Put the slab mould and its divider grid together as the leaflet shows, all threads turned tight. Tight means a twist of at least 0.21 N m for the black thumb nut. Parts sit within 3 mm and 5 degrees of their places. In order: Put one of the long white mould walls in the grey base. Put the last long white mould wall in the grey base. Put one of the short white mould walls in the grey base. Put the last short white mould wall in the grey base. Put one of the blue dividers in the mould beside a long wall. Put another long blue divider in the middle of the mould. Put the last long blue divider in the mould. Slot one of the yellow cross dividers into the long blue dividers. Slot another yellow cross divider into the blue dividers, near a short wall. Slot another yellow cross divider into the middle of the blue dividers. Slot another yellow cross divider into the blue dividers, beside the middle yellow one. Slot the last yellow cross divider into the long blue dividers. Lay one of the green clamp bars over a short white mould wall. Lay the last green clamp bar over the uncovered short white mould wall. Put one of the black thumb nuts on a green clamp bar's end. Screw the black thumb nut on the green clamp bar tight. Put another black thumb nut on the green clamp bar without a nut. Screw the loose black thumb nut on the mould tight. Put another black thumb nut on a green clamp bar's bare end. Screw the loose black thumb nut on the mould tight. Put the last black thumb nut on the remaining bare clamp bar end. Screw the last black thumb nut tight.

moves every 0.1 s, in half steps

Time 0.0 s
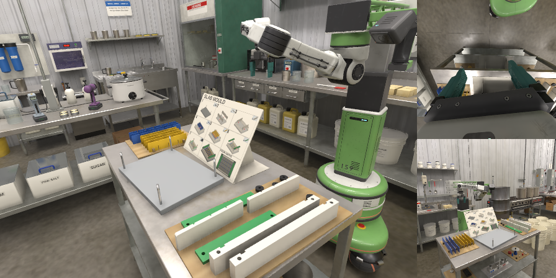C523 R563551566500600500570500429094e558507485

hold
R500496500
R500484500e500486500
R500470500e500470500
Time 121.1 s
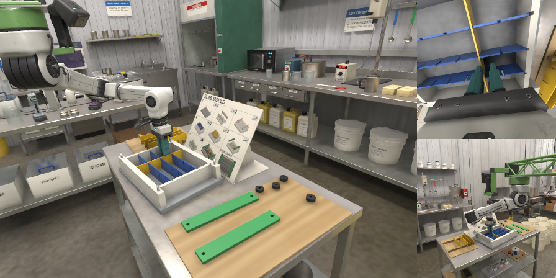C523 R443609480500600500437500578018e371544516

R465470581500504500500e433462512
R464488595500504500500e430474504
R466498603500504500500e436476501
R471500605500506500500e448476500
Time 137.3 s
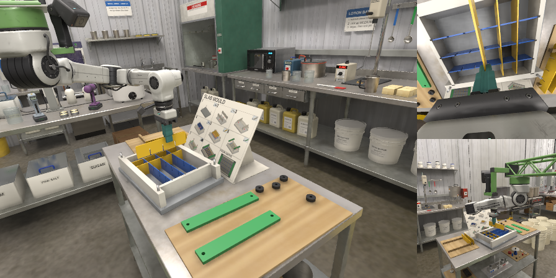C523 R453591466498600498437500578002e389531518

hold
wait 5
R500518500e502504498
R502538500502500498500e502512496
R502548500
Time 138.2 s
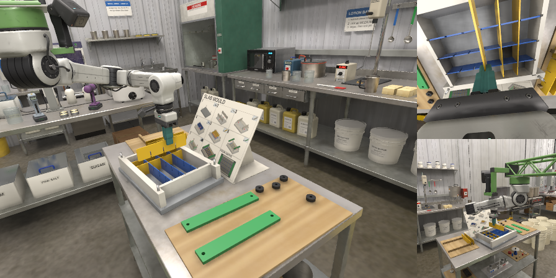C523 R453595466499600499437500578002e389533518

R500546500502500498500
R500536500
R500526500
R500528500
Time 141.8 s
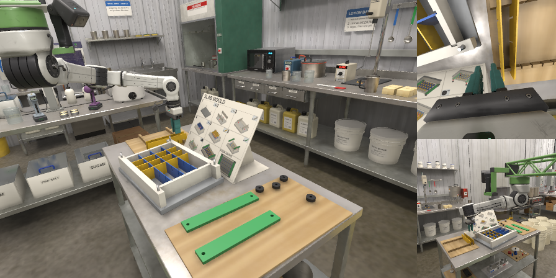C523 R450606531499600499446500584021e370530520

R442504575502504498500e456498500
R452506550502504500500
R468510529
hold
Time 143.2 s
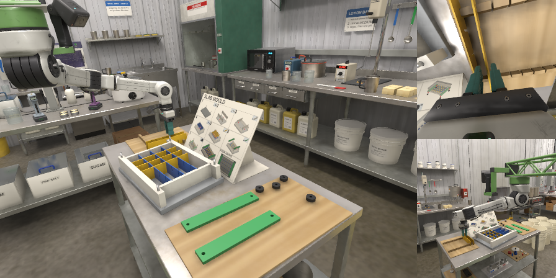C523 R439614543500600500448500585021e363534519

R500540500
R502526500
R500512500
hold
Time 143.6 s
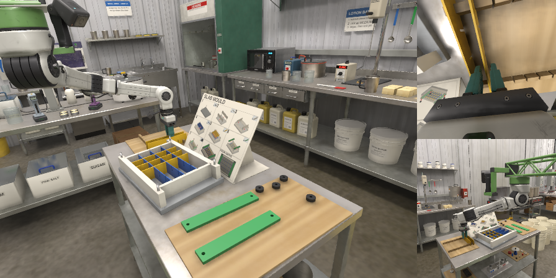C523 R439620543500600500448500585021e364538518

hold
R500500498500500500479
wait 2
R500498500
hold
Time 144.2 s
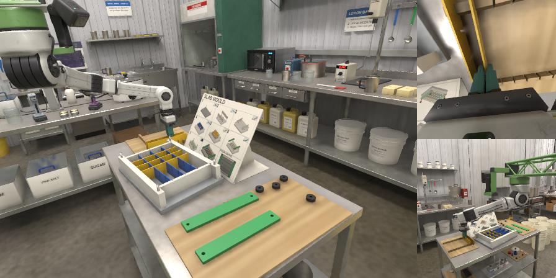C523 R439620543500600500448500585003e364538518

hold
hold
hold
R500480500e500482506
R500456500
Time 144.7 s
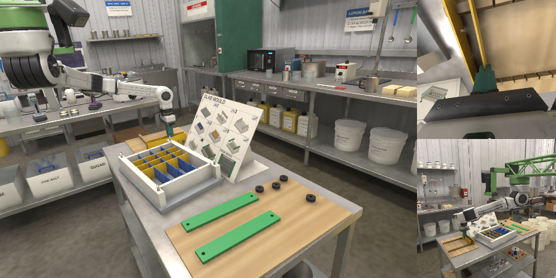C523 R439619543500600500448500585002e364537518

R500428500
R501412494
R505410469498498500500
R513420441498496500500e495452508
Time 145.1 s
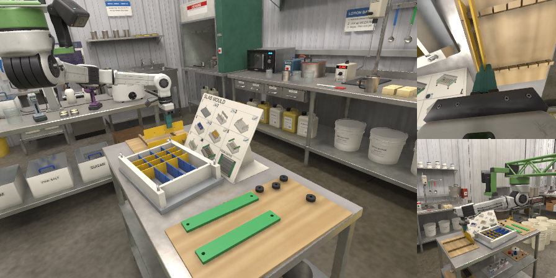C523 R440602541500600500447500585002e361528520

R519440418500496502500
R522458404498496502500e512488503
R526474398498496500500e518506501
R526482398498496500500
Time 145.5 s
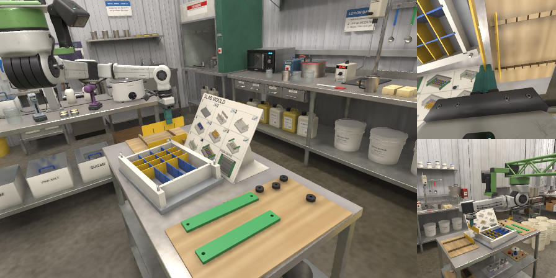C523 R443593524500600500445500583002e362524521

R525490396498496502500
R525498394498496502500
R525500394500496500500
R525498396500496500500e554508498
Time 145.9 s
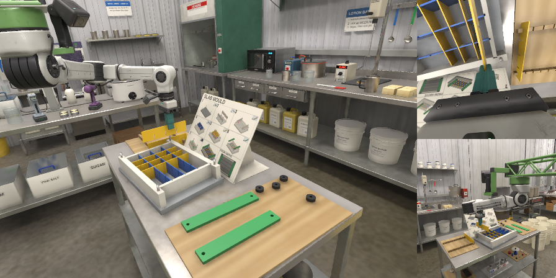C523 R450591500499600500442500582002e371526521

R525498396498496500500e562506495
R525500396498496502500e568508492
R525500394498494502500e573512488
R525500396e577514484
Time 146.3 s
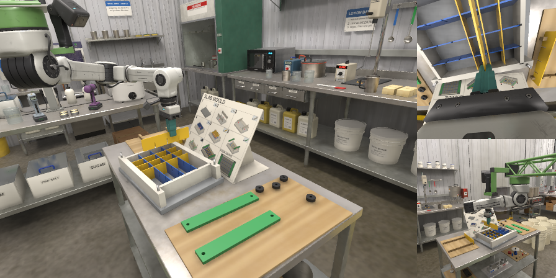C523 R455591477498600499439499579002e385528519

R524500402498496500500e575514480
R521500412498496500500
R515498435
R509498459500498500500
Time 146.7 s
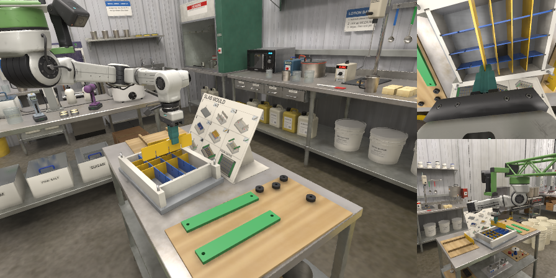C523 R460591459498600499437500578002e399531515

R504498482
hold
hold
hold
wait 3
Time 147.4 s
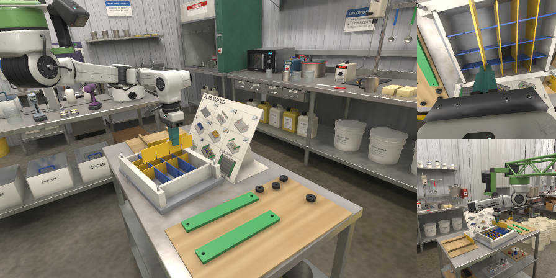C523 R460591457498600499437500577002e401531514

R500518500500500498500
R500536500502500498500
R502548500502500498500
R502548500502500496500e498520494
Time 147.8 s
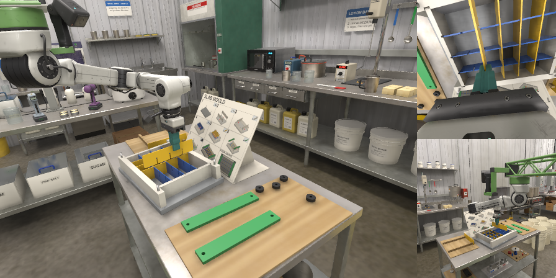C523 R460598457499600499437500578002e401535514

R500538500
R500526500
R500530500
R500540500
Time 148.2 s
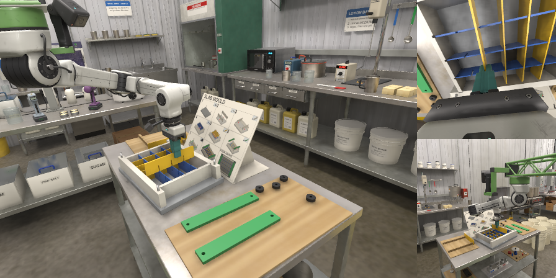C523 R461605457500600500437501577002e400538513

R500548498
R500550500
R500540500
R500528500e502508496
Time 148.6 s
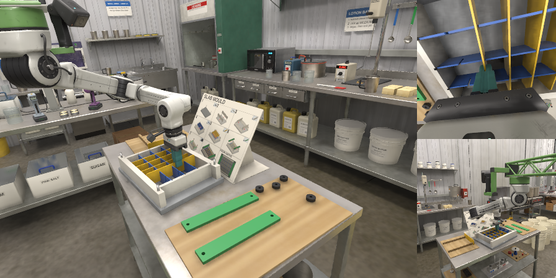C523 R461615457500600500437501577002e399544511

hold
hold
R498502500
hold
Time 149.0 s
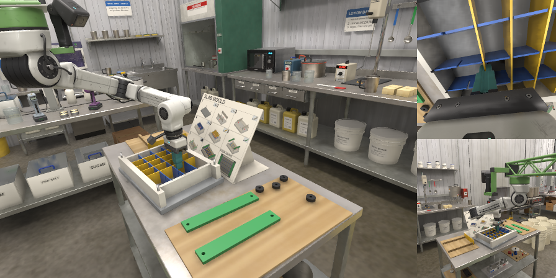C523 R461617457500600499437501577002e399544511

hold
R500502500502500500516
hold
hold
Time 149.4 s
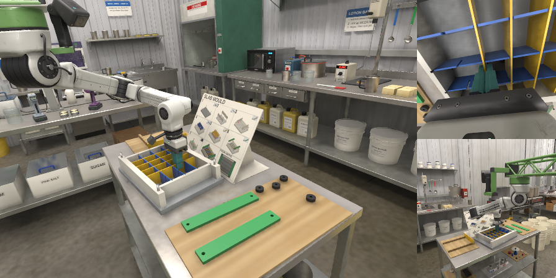C523 R461617457500600500437500577009e399544511

hold
hold
hold
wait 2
R500480500
